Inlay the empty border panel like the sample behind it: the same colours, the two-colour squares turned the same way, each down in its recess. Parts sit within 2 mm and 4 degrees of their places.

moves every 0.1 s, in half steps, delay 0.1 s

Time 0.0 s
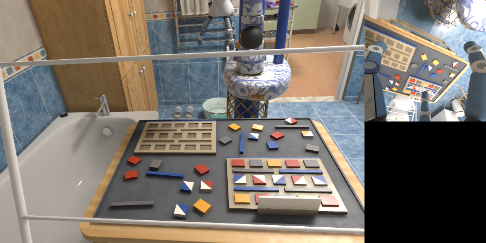C531 R530567502500600500598500478142t500418647i571541647m429541647e572500571

hold
R500506500
R500518500e500518500
R500530500e500534500
R500532500e500540500
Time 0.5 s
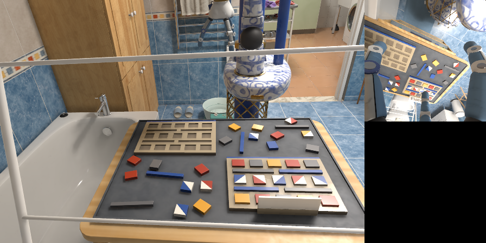C531 R530570502500600500598500478142t500418647i571541647m429541647e572501571

R500522500e500526500
hold
hold
hold
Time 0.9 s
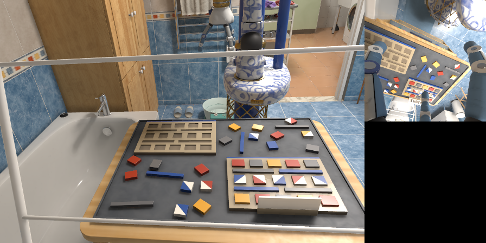C531 R530574502500600500598500478142t500418647i571541647m429541647e572507571

hold
hold
B504496502
B513487504
B524477508
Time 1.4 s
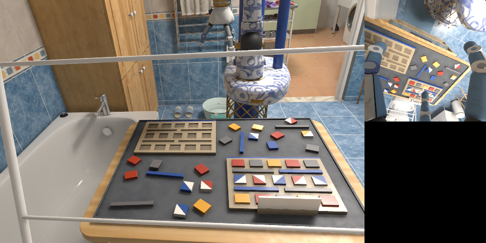C531 R529574501500600500598500479142t500418647i571541647m429541647e572506571

B532468511
B539462514
B543458515
B545457515
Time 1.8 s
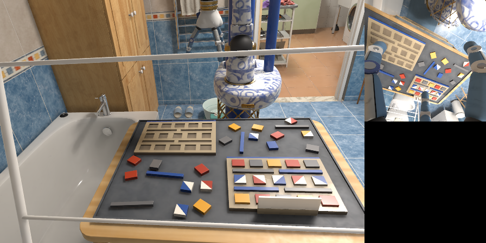C531 R515574489500600500598500482142t500418647i571541647m429541647e558506561

B544457515
B540461514
B535466512
B526474509
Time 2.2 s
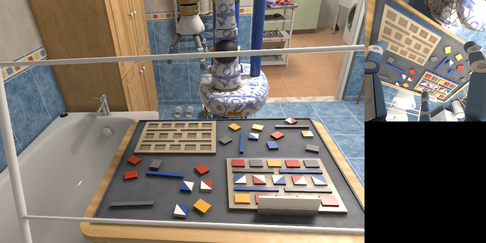C531 R499574472500600500599500486142t500418647i571541647m429541647e538506546

B516484505
hold
hold
hold
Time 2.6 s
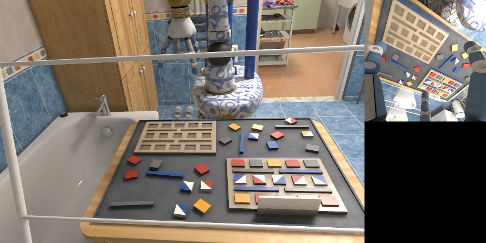C531 R494574466500600501599500487142t500418647i571541647m429541647e530506539

hold
hold
hold
R513504502500494500500t500503500i497498500m503499500
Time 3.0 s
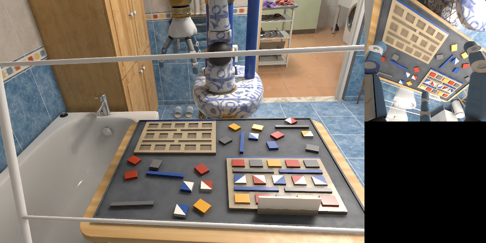C531 R494574466500600500599500487142t500418647i571541647m429541647e530506539

R530512502500484500500t500509500i493496500m507496500
R560538502500470500500t500512500i490494500m510494500
R588566503500456500500t500510500i491495500m509494500
R612584505500444500500t500508500i491495500m509495500
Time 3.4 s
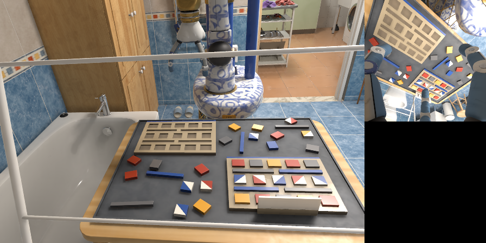C531 R503580467500600500600500503127t500429647i562536647m438536647e531506542

R627590506500436500500t500506500i491495500m509495500
R634592506499434498500t500505500i491495500m509495500
R634592506499434498500t500506500i491495500m509495500
R634594506499432498500t500507500i491495500m509495500
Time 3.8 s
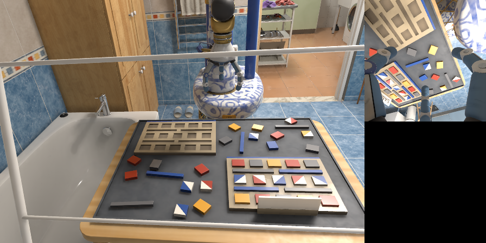C531 R529598468499600501588500547106t500437647i552530647m448530647e532506544

R634594506499434498500t500508500i491494500m509495500
R618594505499440498500t500508500i490494500m510494500
R599594503499450496500t500508500i490494500m510494500
R568594501499466496500t500508500i496498500m504498500
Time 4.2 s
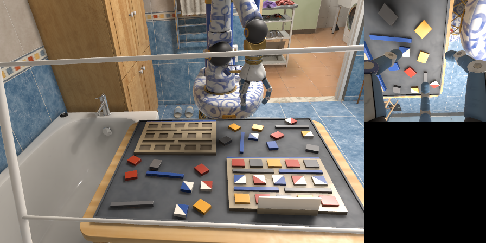C531 R555618469499600501559500581083t500446647i541523647m459524647e536507533

R541590502499482498500t500508500i495498500m505497500
R517574500499492498500t500510500
R504554501t500503500i494496499m506496499
R499530498t500511497i484490495m516491495
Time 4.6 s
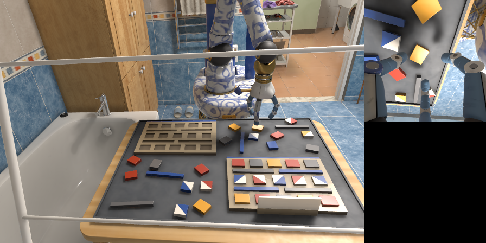C531 R562635469499600501548500588067t500457647i535521647m465520647e542510519

Rt500503499i498499499m502499499
Ri504503501m496503501
Rt500498501
Rt500488501i493496501m507496501
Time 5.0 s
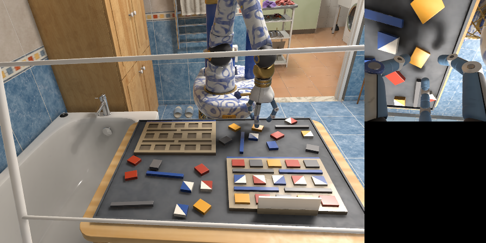C531 R562638469500600500548500588059t500461646i531518646m469518646e543511516

Rt500487500i491494500m509495500
Rt500489500i491494500m509494500
hold
Ri498499500
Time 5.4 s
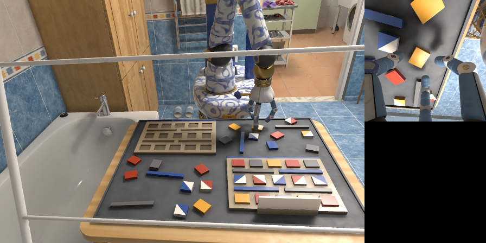C531 R562637469500600500548500587056t500448646i524514647m476514647e543511516

hold
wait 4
R501520502t500506500i495497500m505498500
R499536503t500511500
R499530503t500512500m505497500
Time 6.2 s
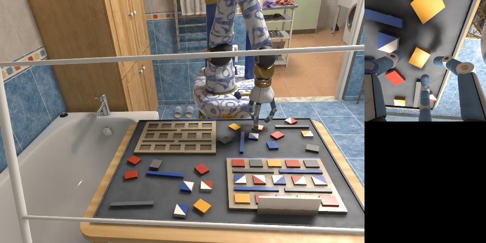C531 R562639469500600500548500587053t500448647i522513647m478513647e543511515

Rt500512500i496498500m504497500
Rt500512500m503498500
Rt500512500
Rt500503500m502499499
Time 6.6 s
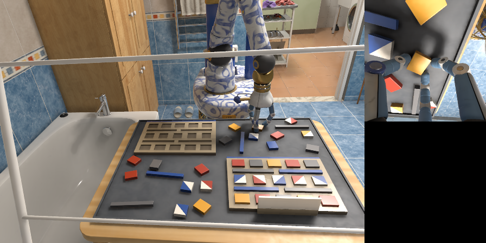C531 R562643470500600500548500587035t500463647i517510647m483510647e544512512

Rt500502499i494495497m506495497
R500498500
R496486499500504500500t500505498i493495497m507495497
R487470500500512500500i496496498m503497499
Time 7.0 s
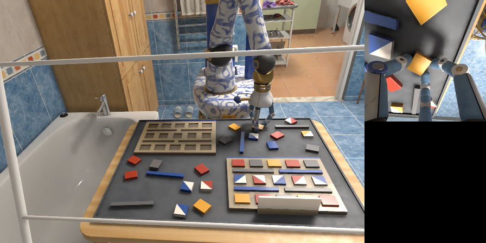C531 R562643470500600500548500588030t500464647i514509646m486509646e544512512

R469462502500530500500
R448464504500550500500i499497499
R425476503500574500500
R410490504500590500500
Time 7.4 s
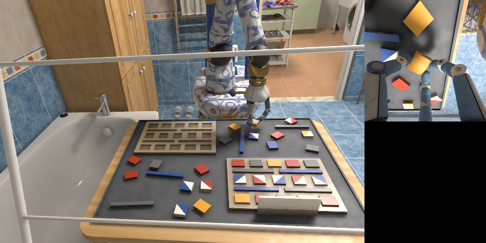C531 R556636470500600500566500576029t500464647i513509646m487509646e540510519

R400498506500598500500i499496499m501496499
R396502507501602502500
R396500505501604502500
R396500505501604502500
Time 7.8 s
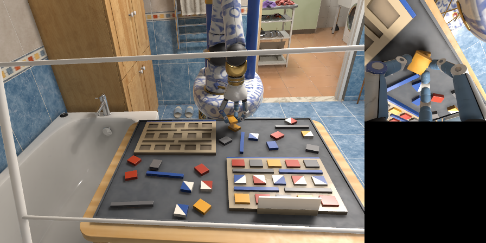C531 R534635472500600500600500507029t500464647i513509646m487508646e535508523

R395500508500604500500
R395500508500604500500
R394500506503602501500
R396500505503602501500
